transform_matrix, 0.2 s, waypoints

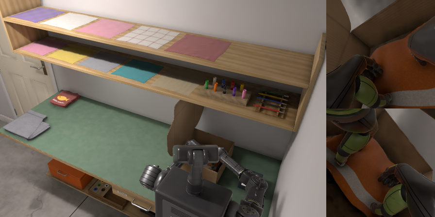R 576 100 47, 1 -1 -100, 92 39 1, 52, tips 15 13 124, 21 80 126, 4 80 126, -12 80 122, -27 83 110. L 573 220 49, 2 -2 -100, -93 -37 -1, 52, tips 15 -13 125, 21 -80 125, 4 -80 125, -13 -80 122, -28 -83 109. Base. Camera -678 -256 1384, 71 41 -58, 50 -86 0
right matrix: -0.391 0.920 0.010 0.576 0.920 0.391 -0.009 0.100 -0.012 0.006 -1.000 0.047; gripper: 0.052; thumb: 0.015 0.013 0.124; index: 0.021 0.080 0.126; middle: 0.004 0.080 0.126; ring: -0.012 0.080 0.122; little: -0.027 0.083 0.110
left matrix: 0.370 -0.929 0.016 0.573 -0.929 -0.370 -0.015 0.220 0.020 -0.009 -1.000 0.049; gripper: 0.052; thumb: 0.015 -0.013 0.125; index: 0.021 -0.080 0.125; middle: 0.004 -0.080 0.125; ring: -0.013 -0.080 0.122; little: -0.028 -0.083 0.109
base: 0.000 0.000 0.000

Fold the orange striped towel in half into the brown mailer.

right matrix: -0.391 0.920 0.010 0.576 0.920 0.391 -0.009 0.100 -0.012 0.005 -1.000 0.047; thumb: 0.015 0.014 0.124; index: 0.020 0.080 0.126; middle: 0.005 0.080 0.125; ring: -0.012 0.079 0.122; little: -0.027 0.081 0.109
left matrix: 0.370 -0.929 0.018 0.574 -0.929 -0.371 -0.015 0.220 0.021 -0.011 -1.000 0.049; thumb: 0.015 -0.014 0.125; ring: -0.013 -0.079 0.122; little: -0.028 -0.080 0.109
